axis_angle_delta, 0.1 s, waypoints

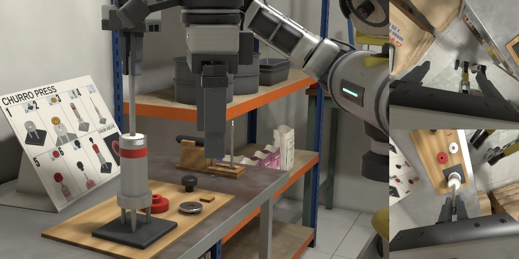R 503 -127 1151, 1 -1 -100, -79 61 -1, 11. L 390 334 1134, 0 0 -100, 0 -100 0, 110. Base. Camera 440 917 1275, -6 -97 -23, -100 6 0

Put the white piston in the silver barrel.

right position: 0.0 0.0 -10.3; rotation: -0.01 0.98 0.19 0.1; gripper: 0.0
left position: 0.0 0.1 0.0
base: 0.0 0.0 0.0
